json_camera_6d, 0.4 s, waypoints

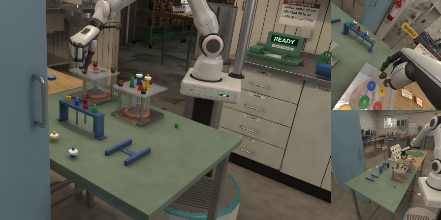R -384 -205 1573, -13 92 38, -60 24 -77, 9, tips 4 46 177, 38 88 178, 10 64 99, -14 59 88, -31 58 80. Base. Camera 611, 11 -92 -37
{"arm": {"position": [-0.384, -0.205, 1.573], "rotation": [0.791, 0.324, -0.518, -0.598, 0.237, -0.765], "gripper": 0.009, "thumb": [0.004, 0.046, 0.177], "index": [0.038, 0.088, 0.178], "middle": [0.010, 0.064, 0.099], "ring": [-0.014, 0.059, 0.088], "little": [-0.031, 0.058, 0.080]}, "base": [0.000, 0.000, 0.000]}

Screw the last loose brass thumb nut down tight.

{"arm": {"position": [-0.384, -0.205, 1.573], "rotation": [0.791, 0.325, -0.518, -0.599, 0.237, -0.765], "gripper": 0.000, "thumb": [0.009, 0.059, 0.176], "index": [0.035, 0.074, 0.176], "middle": [0.010, 0.064, 0.098], "ring": [-0.014, 0.059, 0.088], "little": [-0.031, 0.058, 0.079]}, "base": [0.000, 0.000, 0.000]}
